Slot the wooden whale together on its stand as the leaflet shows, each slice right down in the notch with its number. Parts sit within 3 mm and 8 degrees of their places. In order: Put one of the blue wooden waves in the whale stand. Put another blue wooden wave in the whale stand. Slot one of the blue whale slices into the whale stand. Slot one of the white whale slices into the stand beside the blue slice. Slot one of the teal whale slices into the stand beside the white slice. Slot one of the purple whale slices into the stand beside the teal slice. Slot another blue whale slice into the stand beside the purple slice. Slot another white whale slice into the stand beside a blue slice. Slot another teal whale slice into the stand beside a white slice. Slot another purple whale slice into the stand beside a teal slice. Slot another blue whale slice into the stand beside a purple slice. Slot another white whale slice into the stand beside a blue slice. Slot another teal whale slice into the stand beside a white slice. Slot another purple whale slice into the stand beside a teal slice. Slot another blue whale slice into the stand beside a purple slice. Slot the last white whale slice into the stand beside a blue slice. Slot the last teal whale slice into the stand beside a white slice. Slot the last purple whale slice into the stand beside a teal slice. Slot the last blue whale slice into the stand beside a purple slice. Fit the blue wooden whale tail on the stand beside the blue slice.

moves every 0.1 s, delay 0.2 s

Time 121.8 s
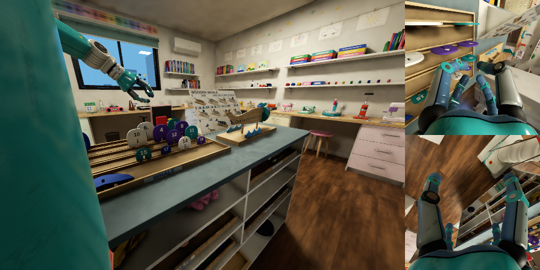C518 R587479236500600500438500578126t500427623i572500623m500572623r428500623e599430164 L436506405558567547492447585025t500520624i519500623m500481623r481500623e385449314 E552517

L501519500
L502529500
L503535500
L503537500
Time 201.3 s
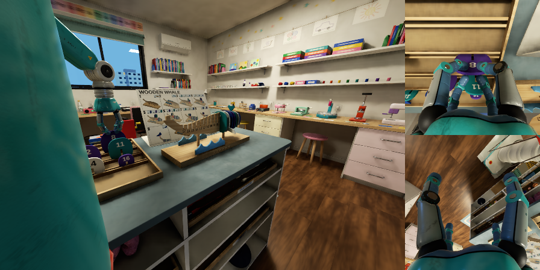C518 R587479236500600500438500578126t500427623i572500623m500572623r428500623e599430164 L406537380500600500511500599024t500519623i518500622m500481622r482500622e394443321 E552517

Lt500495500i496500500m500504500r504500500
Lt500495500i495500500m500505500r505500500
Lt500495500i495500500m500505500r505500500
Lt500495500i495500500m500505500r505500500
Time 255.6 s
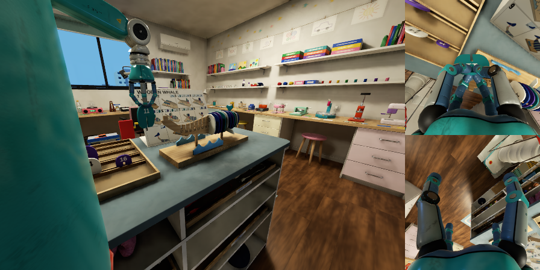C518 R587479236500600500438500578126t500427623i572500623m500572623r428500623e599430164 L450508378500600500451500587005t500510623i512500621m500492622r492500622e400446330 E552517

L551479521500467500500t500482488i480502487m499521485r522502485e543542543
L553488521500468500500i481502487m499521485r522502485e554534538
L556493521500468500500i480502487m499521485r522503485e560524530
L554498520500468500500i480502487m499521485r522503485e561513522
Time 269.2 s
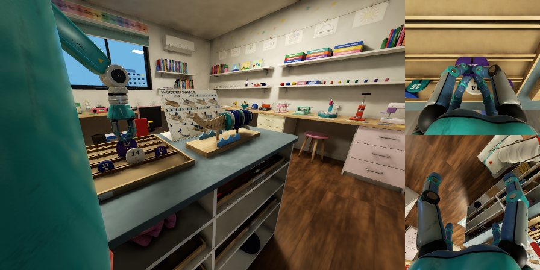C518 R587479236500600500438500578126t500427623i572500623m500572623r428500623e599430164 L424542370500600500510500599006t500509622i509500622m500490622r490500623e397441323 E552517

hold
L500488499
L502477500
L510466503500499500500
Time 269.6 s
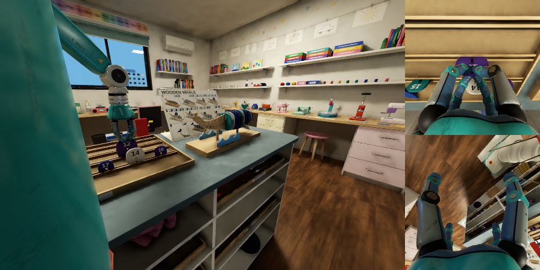C518 R587479236500600500438500578126t500427623i572500623m500572623r428500623e599430164 L424542370500600500510500599006t500509622i509500622m500490622r490500623e397440322 E552517

L520460508500496500500
L533461513500485500500
L543464517499474500500
L548466518499469500500
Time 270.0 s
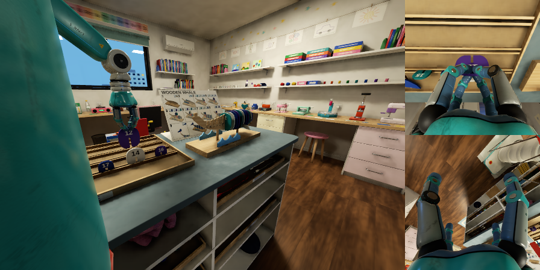C518 R587479236500600500438500578126t500427623i572500623m500572623r428500623e599430164 L431527373500600501505499600006t500509622i509500622m500490622r490500623e397438320 E552517

L548467518500467500500
L548467518500467500500
L548467518500467500500
L548467519500466500500e531546540
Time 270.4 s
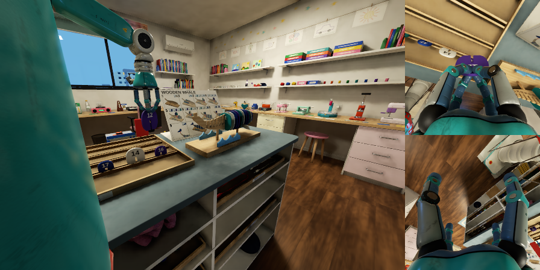C518 R587479236500600500438500578126t500427623i572500623m500572623r428500623e599430164 L451513381500600500460500592006t500509622i509500622m500490622r490500623e402448332 E552517

L549469519500466500500
L552473519500467500500
L554482519500467500500e561515526
L554490520500468500500e561500517
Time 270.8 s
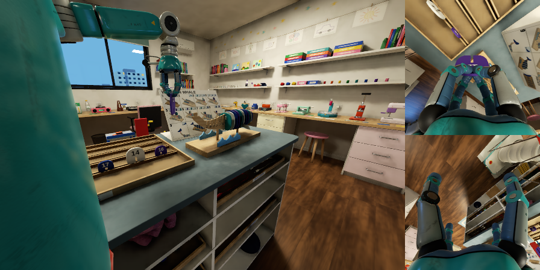C518 R587479236500600500438500578126t500427623i572500623m500572623r428500623e598430164 L473499389500600500421500561006t500509622i509500622m500490622r490500623e420465349 E552517

L553495520500469500500e559494509
L546498517501473500500e552494504
L535498513501480500500
L519499507501489500500
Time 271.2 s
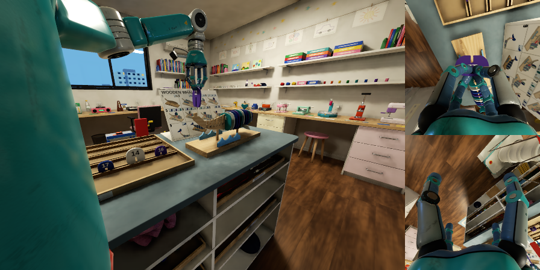C518 R587479236500600500438500578126t500427623i572500623m500572623r428500623e598430164 L495496398500600499402500519006t500509622i509500622m500490622r490500623e445464354 E552517

L505499502501496500500
hold
hold
L499499499
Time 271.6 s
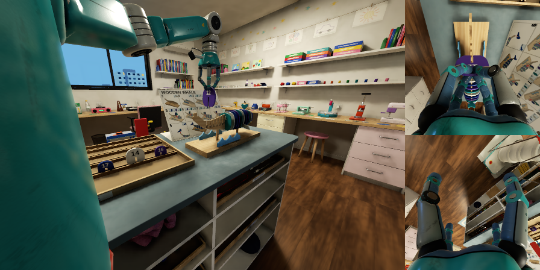C518 R587479236500600500438500578126t500427623i572500623m500572623r428500623e598430164 L503496401499600500400499505006t500509622i509500622m500490622r490500623e452464354 E552517

hold
B504500500
B517500500
B532500500
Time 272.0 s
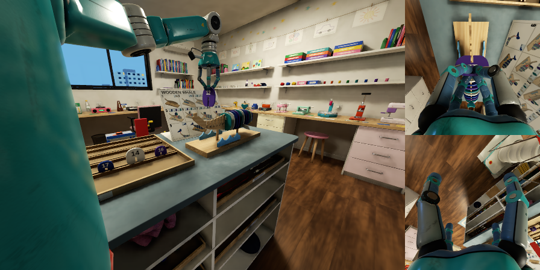C518 R587479236500600500438500578126t500427623i572500623m500572623r428500623e599430165 L503496401500600500400500505006t500509622i509500622m500490622r490500623e452464354 E552517

B541500500
B542500500
B535500501
B521500501
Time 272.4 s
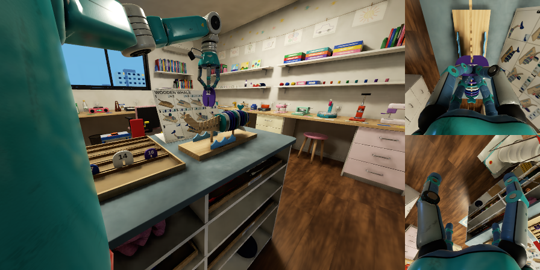C518 R587479236500600500438500578126t500427623i572500623m500572623r428500623e600430165 L503497401499600500400499505006t500509622i509500622m500490622r490500623e453464355 E552517

hold
hold
hold
hold
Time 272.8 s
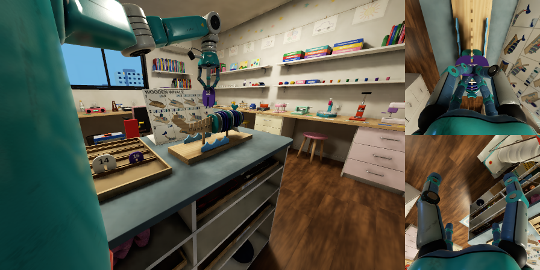C518 R587479236500600500438500578126t500427623i572500623m500572623r428500623e599430164 L502496401500600500400500505006t500509622i509500622m500490622r490500623e451464354 E552517

hold
hold
hold
hold
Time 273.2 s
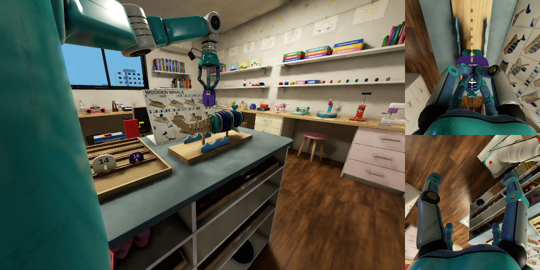C518 R587479236500600500438500578126t500427623i572500623m500572623r428500623e598430164 L503496401500600500400500505006t500509622i509500622m500490622r490500623e451464354 E552517

hold
hold
Lt500485491m499523484
Lm499523484
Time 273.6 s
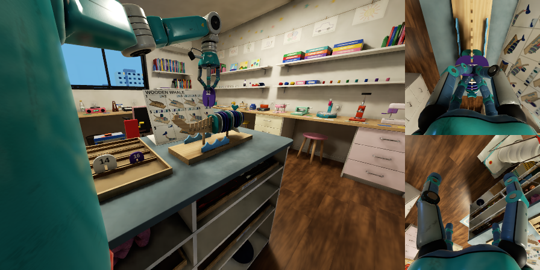C518 R587479236500600500438500578126t500427623i572500623m500572623r428500623e598430164 L503496401500600500400500505006t500509622i509500622m500490622r490500623e452464354 E552517

Lm499523484
L500500500m499523484
L500505499m499523484
L500512499500501500500m499523484
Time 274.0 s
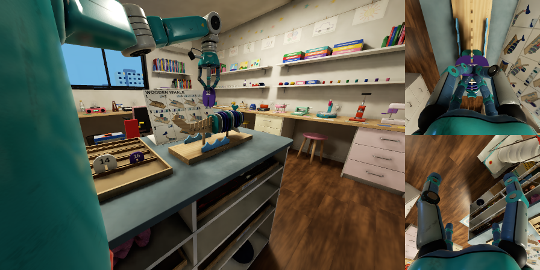C518 R587479236500600500438500578126t500427623i572500623m500572623r428500623e598430164 L503496401500600500400500505006t500509622i509500622m500490622r490500623e452464354 E552517

L500516500501501499500m499523484
L500518500501501499500m499523484
L500518499m499523484
L500519499m499523484
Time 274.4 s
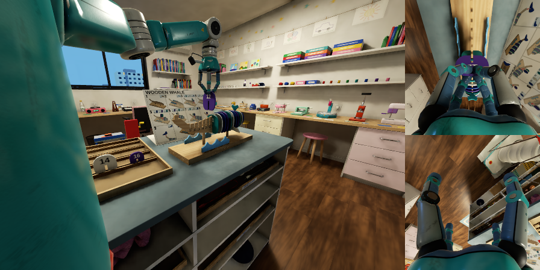C518 R587479236500600500438500578126t500427623i572500623m500572623r428500623e598430164 L503502401500600501400500506006t500509622i509500622m500490622r490500623e449467354 E552517

L499519499m498523484
L499519499m498523484
L499515499m498523484
L500510499m498523484
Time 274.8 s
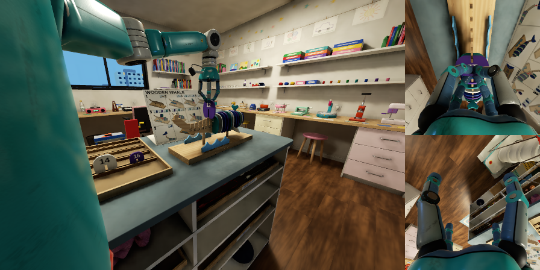C518 R587479236500600500438500578126t500427623i572500623m500572623r428500623e598430164 L503511401500600501400500506006t500509622i509500622m500490622r490500623e448471355 E552517

L499505499m498523484
Lm498523484
Lm498523484
Lm498523484
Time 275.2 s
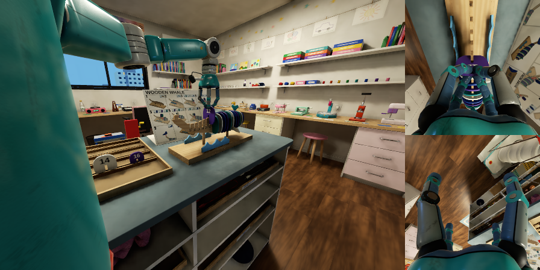C518 R587479236500600500438500578126t500427623i572500623m500572623r428500623e598430164 L503516401500600501400500506006t500509622i509500622m500490622r490500623e447473355 E552517

Lm498523484
Lm498523484
L500498500m498523484
L500499500m498523484
L501500500m498523484
L500503500m498523484
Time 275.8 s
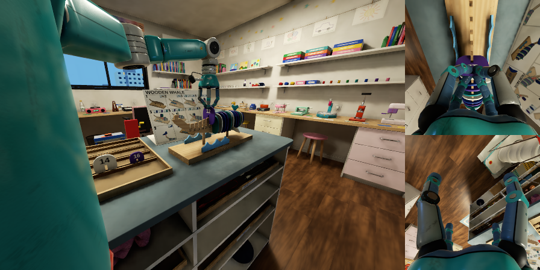C518 R587479236500600500438500578126t500427623i572500623m500572623r428500623e598430164 L503515401500600501400500506006t500509622i509500622m500490622r490500623e447473355 E552517

L500506500m498523484
L499511500m498523484
L499515499m498523484
L499515499500501500500m498523484
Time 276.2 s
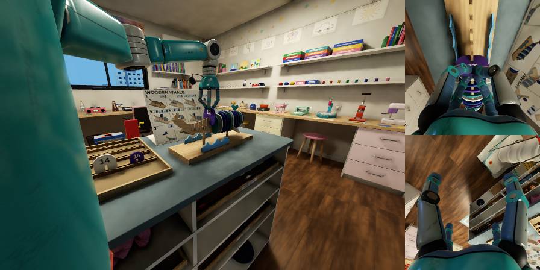C518 R587479236500600500438500578126t500427623i572500623m500572623r428500623e598430164 L503518401500600501400500506006t500509622i509500622m500490622r490500623e447474355 E552517

L500512499m498523484
L499506499t499485491m498523483
Lt499485491m498523483
Lt499485491m498523484
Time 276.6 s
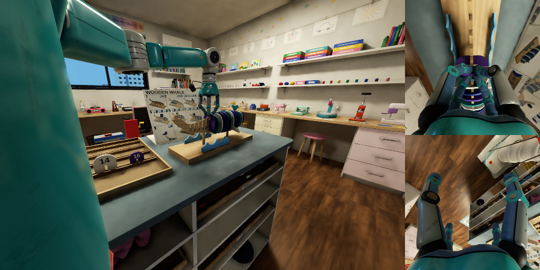C518 R587479236500600500438500578126t500427623i572500623m500572623r428500623e598430164 L503524401500600501400500507006t500509622i509500622m500490622r490500623e447476355 E552517

Lt499485491m498523484
Lt500489494i482500489m498518489r519500488
Lt500496498i493500497m499507497r507500497
Lt500501500i501500500m500499500r499500500
Lt500502500i502500500m500498500r498500500
Lt500503500i503500500m500496500r497500500
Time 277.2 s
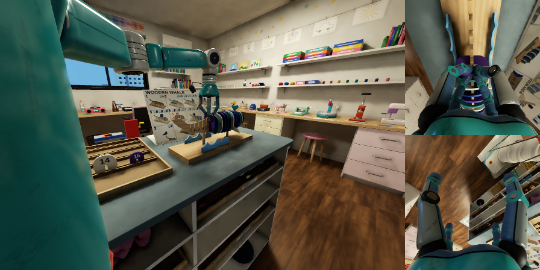C518 R587479236500600500438500578126t500427623i572500623m500572623r428500623e598430164 L503524401500600501400500507007t500510623i510500623m500490622r490500623e447476355 E552517

Lt500504499i504500499m500496499r496500499
Lt500507500i508500500m500493500r493500500
hold
L500498500i504500500m500497501
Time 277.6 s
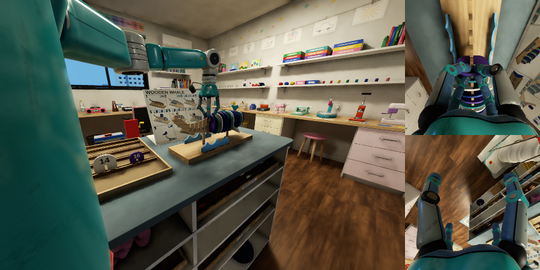C518 R587479236500600500438500578126t500427623i572500623m500572623r428500623e598430164 L503524401500600501400500507016t500514622i514500623m500485622r486500623e447476355 E552517

Lm500498501
Lm500498501r497500500
Lm500497501r496500500
L500498500m500497502r496500501
hold
L500496500m500497502r496500502
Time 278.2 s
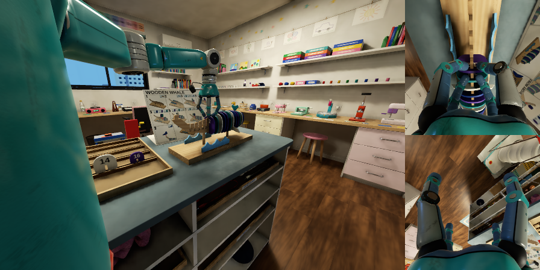C518 R587479236500600500438500578126t500427623i572500623m500572623r428500623e599430164 L503524401500600501400500507024t500519623i519500623m500482623r482500622e447476355 E552517

L498488499m500497501
L493480497500501500500m500497501
L477480491500510500500m500499499r500500501
L460486484500520500500m500501499r502500499
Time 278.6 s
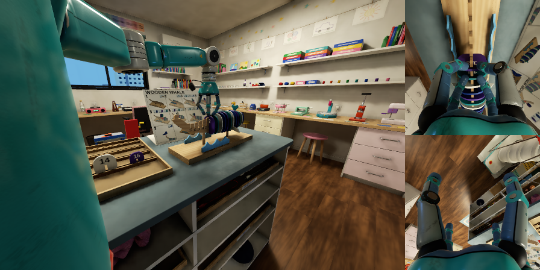C518 R587479236500600500438500578126t500427623i572500623m500572623r428500623e598430164 L502520400500600501400500508027t500519623i519500623m500479624r479500624e445474355 E552517

L447493480500528500500
L443499478500532500500i500500501m500501500r502500499
L443504477500534501500
L443508477500534501500
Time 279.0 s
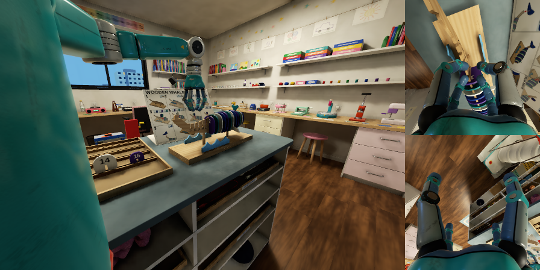C518 R587479236500600500438500578126t500427623i572500623m500572623r428500623e599430164 L482517392500600501410500544026t500519623i519500623m500480623r480500623e423468350 E552517

L443512478499534500500
L444515478499534500500
L445516478499535501500
L445517478500534501500
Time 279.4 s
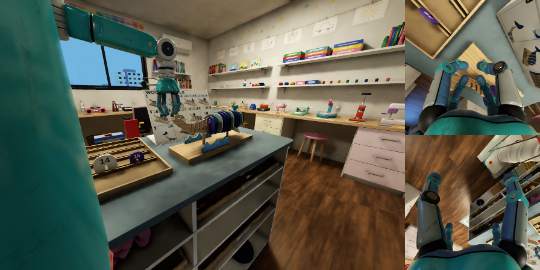C518 R587479236500600500438500578126t500427623i572500623m500572623r428500623e599430164 L458522383500600501443499582025t500519623i519500624m500480623r481500623e404454337 E552517

L445517479500534500500e484472468
L447515480500533500500e486479471
L455513483500528500500
L465510486499522500500
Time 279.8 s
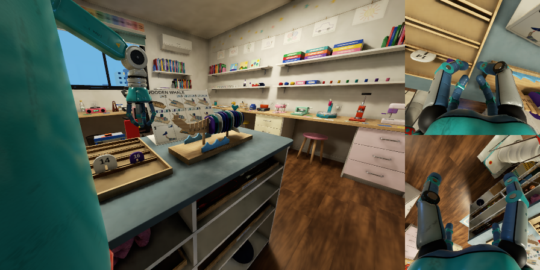C518 R587479236500600500438500578126t500427623i572500623m500572623r428500623e599430164 L435530374500600501489499599025t500519623i519500624m500480623r481500623e396441323 E552517

L481505492499513500500
L493501497
hold
hold
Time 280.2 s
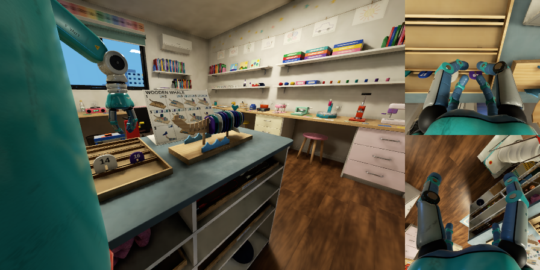C518 R587479236500600500438500578126t500427623i572500623m500572623r428500623e599430164 L425533369500600500510500599025t500519623i519500624m500480623r481500623e395439318 E552517

hold
hold
L500499501
L501499501
